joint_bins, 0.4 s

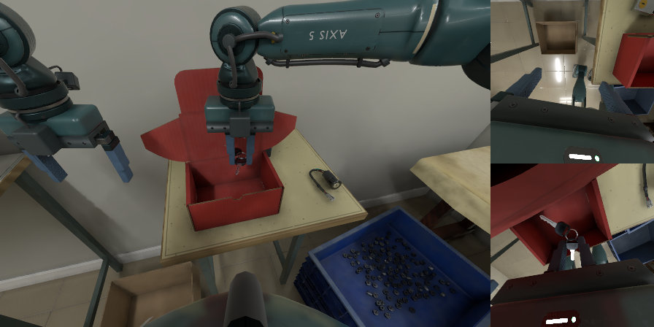R joints 116 12 -100 92 -65 86 -105, 418 10 148, 0 0 -100, 2 -100 0, 23. L joints 108 66 -85 121 -72 105 -123, 359 271 159, 0 0 -100, 0 -100 0, 110. Torso joints 323. Base. Head 0 41. Camera 113 0 399, 75 0 -66, 0 -100 0

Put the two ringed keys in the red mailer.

109 118 111 132 111 103 139 1 128 128 128 128 128 128 128 255 129 128 128 128 128 128
